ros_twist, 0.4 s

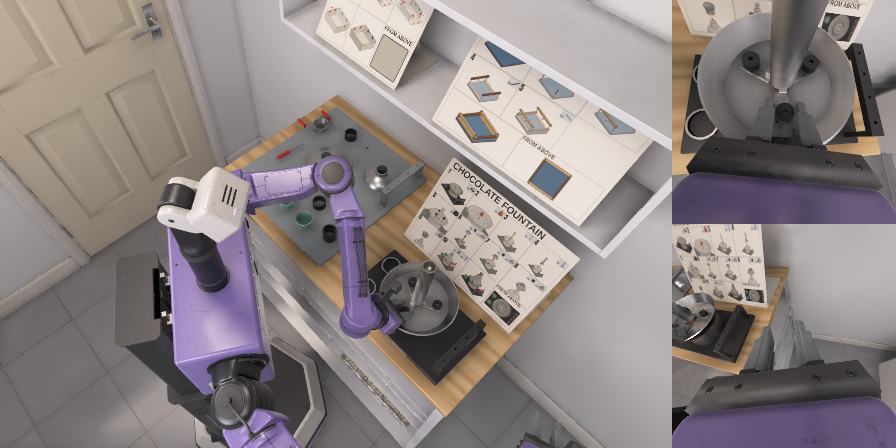R 661 -405 254, 55 65 -53, 76 -65 0, 31. L 484 -49 114, 68 23 -69, 32 -95 0, 29. Base. Camera 200 -490 1325, 12 52 -85, 98 -22 0

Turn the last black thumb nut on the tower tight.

right_twist: {linear: {x: 0.000, y: 0.000, z: 0.000}, angular: {x: 0.00, y: 0.00, z: 0.00}}
right_gripper: {position: 0.031}
left_twist: {linear: {x: 0.059, y: 0.010, z: 0.000}, angular: {x: 0.00, y: 0.00, z: 0.00}}
left_gripper: {position: 0.028}
cmd_vel: {linear: {x: -0.001, y: 0.000}, angular: {z: 0.002}}
